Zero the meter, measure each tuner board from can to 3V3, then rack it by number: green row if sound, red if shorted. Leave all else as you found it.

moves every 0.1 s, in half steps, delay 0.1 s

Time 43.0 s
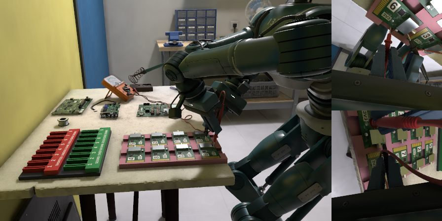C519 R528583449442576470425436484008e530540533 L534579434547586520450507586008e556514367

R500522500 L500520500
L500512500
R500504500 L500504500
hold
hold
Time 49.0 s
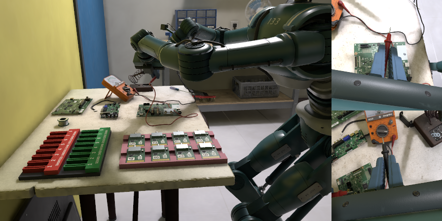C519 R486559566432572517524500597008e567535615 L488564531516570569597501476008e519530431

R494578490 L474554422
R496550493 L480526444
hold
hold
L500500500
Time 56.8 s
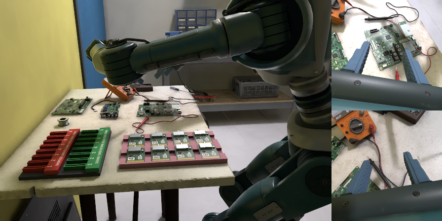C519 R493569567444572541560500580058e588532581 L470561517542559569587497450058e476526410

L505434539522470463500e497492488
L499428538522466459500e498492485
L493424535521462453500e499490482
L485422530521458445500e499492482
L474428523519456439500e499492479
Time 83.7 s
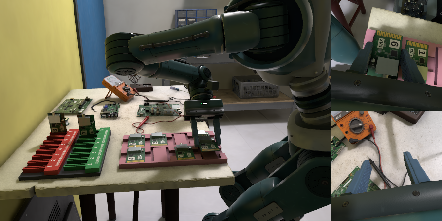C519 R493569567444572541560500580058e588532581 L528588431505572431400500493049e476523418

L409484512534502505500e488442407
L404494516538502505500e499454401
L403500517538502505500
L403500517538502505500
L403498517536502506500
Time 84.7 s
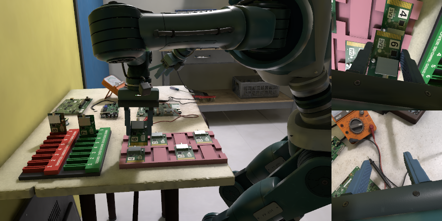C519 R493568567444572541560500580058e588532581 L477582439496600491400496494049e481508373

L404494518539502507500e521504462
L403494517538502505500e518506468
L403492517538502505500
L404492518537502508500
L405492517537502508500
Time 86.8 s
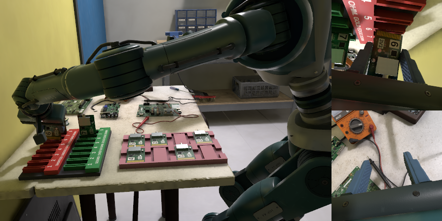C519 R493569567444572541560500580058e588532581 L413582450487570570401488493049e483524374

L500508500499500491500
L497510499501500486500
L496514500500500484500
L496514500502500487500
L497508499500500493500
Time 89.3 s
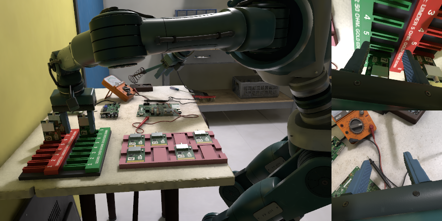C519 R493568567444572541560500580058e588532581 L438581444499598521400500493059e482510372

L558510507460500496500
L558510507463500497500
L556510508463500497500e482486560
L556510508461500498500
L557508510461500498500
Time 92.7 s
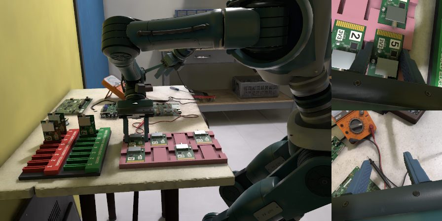C519 R493569567444572541560500580058e588532581 L476593449505578437400500492049e475514418

L486448499515502502500
L476466496526502505500
L471482494534502505500e497468429
L469494495535502504500
L468498498537502503500
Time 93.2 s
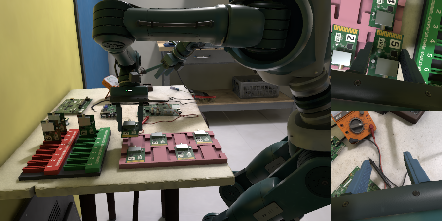C519 R493569567444572541560500580058e588532581 L471584448501589454400498494049e474506406

L468498498537502503500
L469498495538502505500
L470498497538502505500
L470496497538502505500
L468496498536502506500
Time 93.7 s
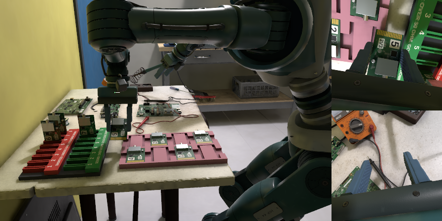C519 R493568567444572541560500580058e588532582 L463583448497599487400496495049e477505386

L467496496536502506500
L467494496537502503500
L470494497537502503500
L470494497538502505500
L470492497536502506500e530508449
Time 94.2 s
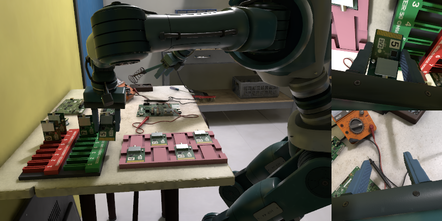C519 R493569567444572541560500580058e588533582 L455582447493598521400494495049e483508369

L469492495536500506500e530506454
L469492495538502505500
L469492495538502505500
L469490495538502505500
L469488495536502506500
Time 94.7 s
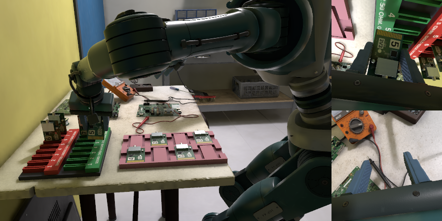C519 R493569567444572541560500580058e588532581 L447579446489584553401490494049e491511357

L469488495536502506500
L471492494535502504500
L475506494528500504500
L484516496521500504500
L493514500
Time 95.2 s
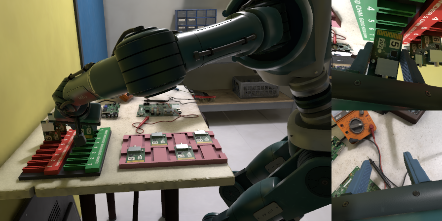C519 R493569567444572541560500580058e588532581 L439579444486565575401488492049e496516352

L497506499
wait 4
L501500502
hold
L503500501
hold
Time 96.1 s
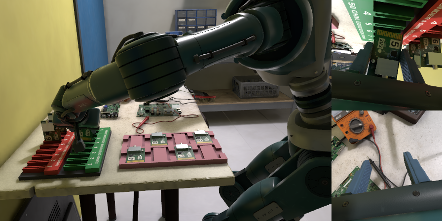C519 R493569567444572541560500580058e588532581 L439580444486563577401488492049e496518352

hold
L500508500500502500500
L502516499497504499500
L503516501
L502508499499500498500
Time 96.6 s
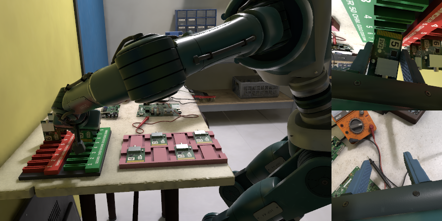C519 R493569567444572541560500580058e588532581 L439581444487563576401488494049e496519353

L499508498500500493500
L497512499501500486500
L497516499500500484500
L497514499501500486500
L499510498
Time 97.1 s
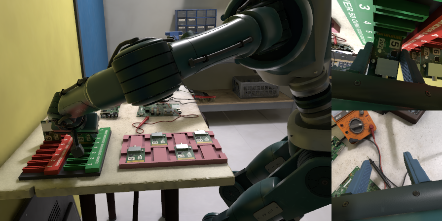C519 R493569567444572541560500580058e588532581 L439584444492564577400496493049e494520355

hold
L500500500499500498500
hold
hold
hold
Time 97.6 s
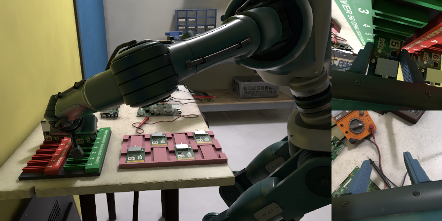C519 R493569567444572541560500580058e588532581 L438585444495564577400500493049e493521356

hold
L501502497
hold
L499502498
hold
hold
L499502498500500500510
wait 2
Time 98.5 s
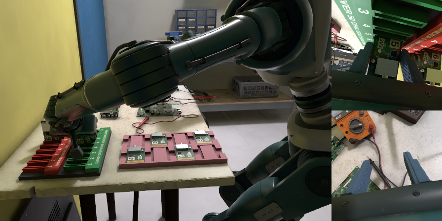C519 R493569567444572541560500580058e588532581 L438586444495563577400500494052e493521356

hold
L501488490
L502470473
L508456458496500500500
L514456454488500500500
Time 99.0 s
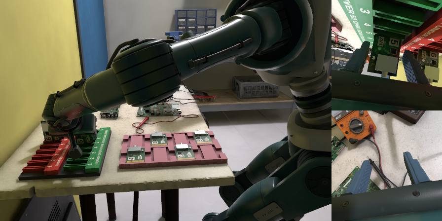C519 R493569567444572541560500580058e588532581 L439583441495563577400500493059e495520354

L522470463480500498500
L529492478470500497500
L532508490465500496500e497478499
L532514495463500497500e487480510
L532514495463502497500
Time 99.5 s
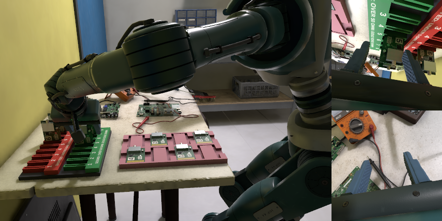C519 R493569567444572541560500580058e588532581 L445578433496578562400500493059e499513349

L534514494461500498500
L533514492461500498500
L531512493463500497500
L531512493463500497500
L534512494463500497500
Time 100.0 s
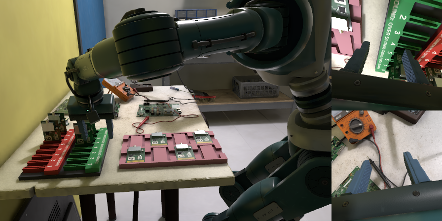C519 R493568567444572541560500580058e588532581 L453581432498595532400500493059e494511353

L534510494461500498500
L533510492461500498500
L533510492463500497500
L533508492463500497500
L533506492463500497500
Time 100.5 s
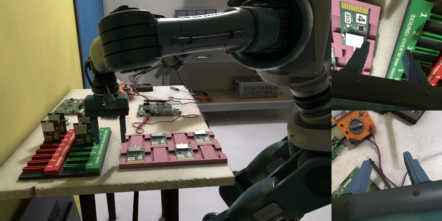C519 R493569567444572541560500580058e588532581 L462584430500600498400500493059e487510363

L533506492461500498500
L533506492463500497500e471496560
L533506492463500497500e473494563
L531506493463500497500e475500564
L532504495461500498500e478508565
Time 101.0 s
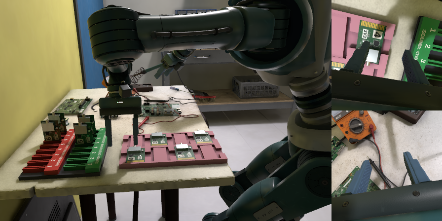C519 R493568567444572541560500580058e588532581 L470586427503593465400500492059e479509377

L532504495463500497500
L529502494467500496500
L521502497476500498500
hold
hold
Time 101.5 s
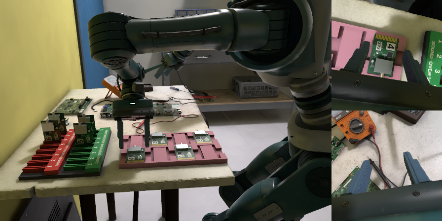C519 R493568567444572541560500580058e588533582 L478586426505578438400500492059e475512392

hold
L500516500
L503532501
L503536501
L500528500
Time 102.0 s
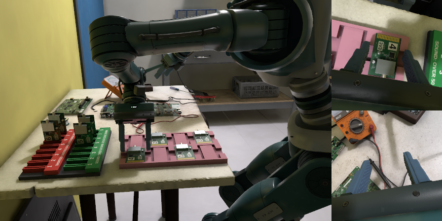C519 R493569567444572541560500580058e588533582 L478590426505578437400500492059e475514393

L500516500
hold
hold
L500500500500500500460
L500500500500500500460
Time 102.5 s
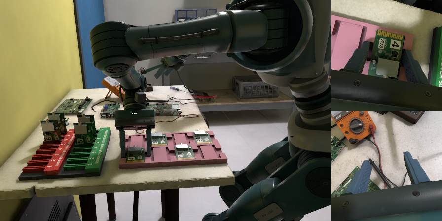C519 R493568567444572541560500580058e588533582 L478593426505578437400500492058e475516394

L500500500502500499460
L502500499502500499490
L502500499500500500490
L502502499500500500490
hold
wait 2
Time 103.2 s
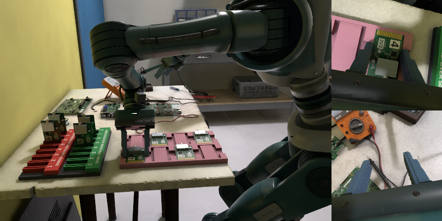C519 R493569567444572541560500580058e588533582 L478593426505578437400500492049e475516394

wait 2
L501474502
L498450501504500500500
L486448504515502502500
L475464506525502503500
L469482507533502504500e514476442
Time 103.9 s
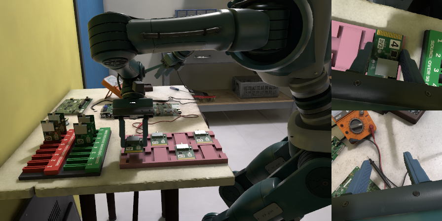C519 R493569567444572541560500580058e588533582 L477585427503582443400500493049e476511390

L467494508535502504500e518484440
L467500508538502505500e521492438
L467500508538502505500
L467498508538502505500
L468496510538502505500
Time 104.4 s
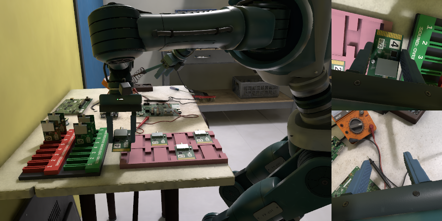C519 R493569567444572541560500580058e588532581 L468583429499596473400497494049e481508374

L468496510536502506500
L468496510536502506500
L468496510538502505500
L466494509538502505500
L467494508536502506500
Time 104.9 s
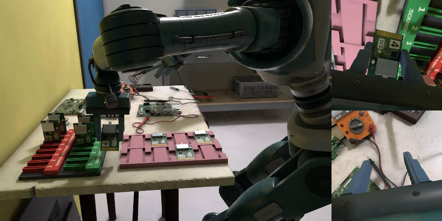C519 R493569567444572541560500580058e588532581 L460582431494600507400494495049e489509360

L468494510536502506500
L468492510538502505500
L467492508537502503500
L467492508537502503500
L467490508538502505500
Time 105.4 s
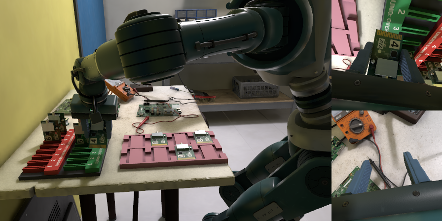C519 R493568567444572541560500580058e588532581 L451580434490591540400492495049e496511351

L469490507538502505500
L469490507536502506500
L469490507536502506500
L468490505536500506500
L474504504528500504500
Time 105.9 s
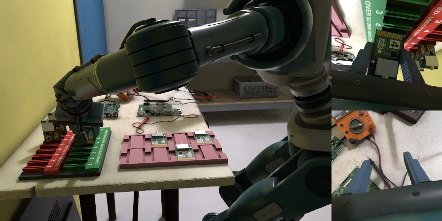C519 R493569567444572541560500580058e588532581 L443578436487572568401489493049e500514348

L483518503518500503500
L492516502511500503500
hold
hold
hold
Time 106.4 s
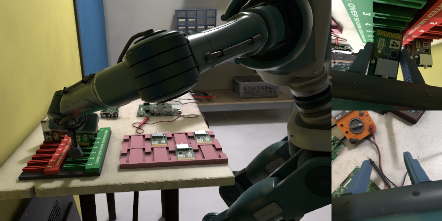C519 R493569567444572541560500580058e588532581 L439580436486562577401488492049e500517348

L500500500
L500502500
L501508502497502499500
L501516502497504499500
L503516501
L503510501501500497500
L499510498499500491500e492496507
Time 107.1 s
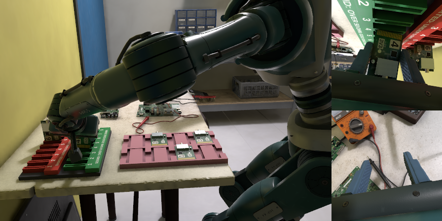C519 R493569567444572541560500580058e588532581 L440582436487563577401488494049e499518349

L496512498500500484500
L495512499500500484500
L496514498500500488500
L497508499500500493500
L499504498
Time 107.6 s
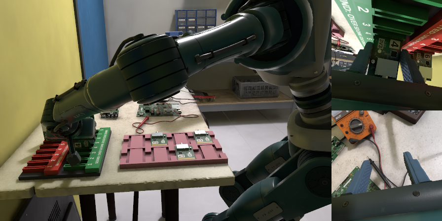C519 R493569567444572541560500580058e588532581 L439585436494564577400499493049e496519352

hold
hold
L499502498500500500510
hold
hold
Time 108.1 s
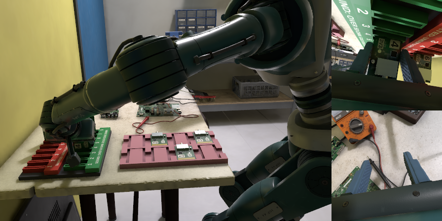C519 R493569567444572541560500580058e588532581 L439586436495563577400500493053e496519353

hold
L502488492
L502468473
L506454459495500499500
L513454455486500499500
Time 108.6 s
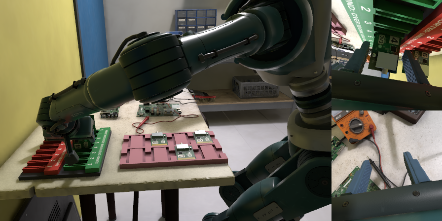C519 R493569567444572541560500580058e588532581 L439582432495564577400500493059e498518351

L520470467476500498500
L522490487467500496500
L523504500463502497500
L525508503461502498500
L531508505461500498500
